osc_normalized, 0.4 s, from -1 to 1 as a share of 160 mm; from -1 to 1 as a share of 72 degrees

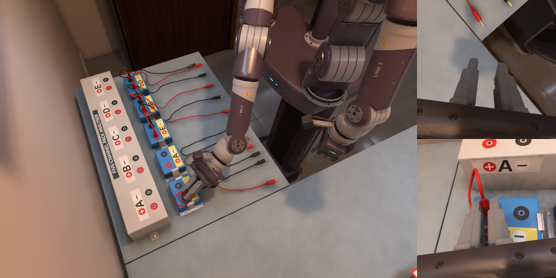R 533 234 66, 81 17 -57, 21 -98 0, 11. L 176 336 199, 11 -14 -98, -77 -64 0, 25. Base. Camera 613 550 870, -24 -49 -84, -90 43 0

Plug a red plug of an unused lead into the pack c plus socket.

[-0.003, -0.004, -0.065, 0.000, 0.000, 0.000, 1.00, -0.009, -0.003, 0.003, 0.000, 0.000, 0.000, 0.47, 0.000, 0.000, 0.000]
